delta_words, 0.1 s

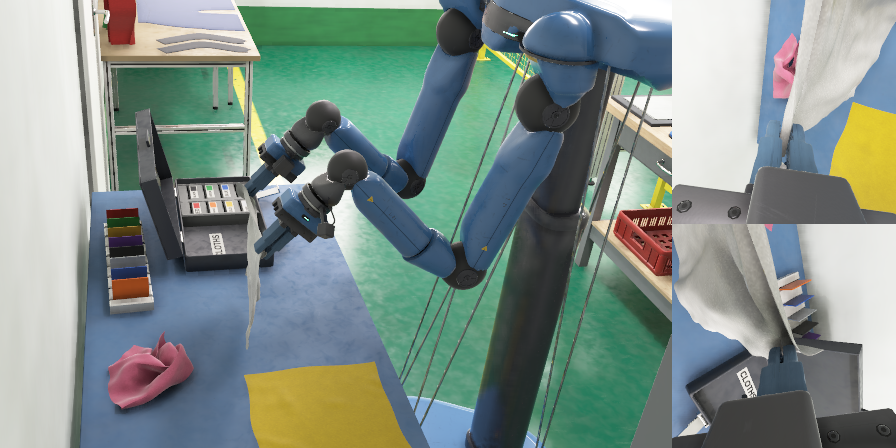R -122 811 1537, -65 75 -13, -73 -67 -14, 1. L -74 811 1295, -66 74 -13, 73 67 14, 10. Base. Camera 1102, 4 50 87, 100 -8 0

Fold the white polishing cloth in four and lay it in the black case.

R left 18 up 13 away 16 ccw 2 tipleft 3 open 1 L left 9 up 13 away 15 tipnear 1 ccw 2 tipleft 2 close 3 B500500500
